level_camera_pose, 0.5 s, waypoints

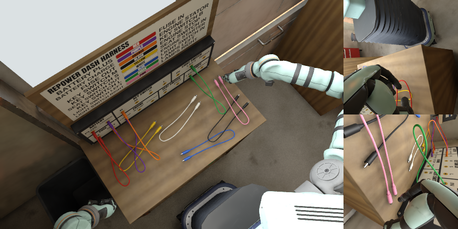R 239 1024 506, -14 79 59, -89 16 -43, 30, tips 13 11 106, 13 69 108, 5 37 54. L -236 930 4, -38 80 47, -91 -42 -2, 10, tips 14 -23 90, 14 -56 91, 5 -36 63. Base. Camera 1075, 0 95 31, 100 0 0
R560756377486579559411516457030t500500500i500500500m500500500 L441733251462580547409458498010t500500500i500500500m500500500 B500500500

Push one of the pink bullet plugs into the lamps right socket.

R560759376486579559411516458030t500499500i500502499m500501498 L441733251462580546409458499010i499500500m499500499
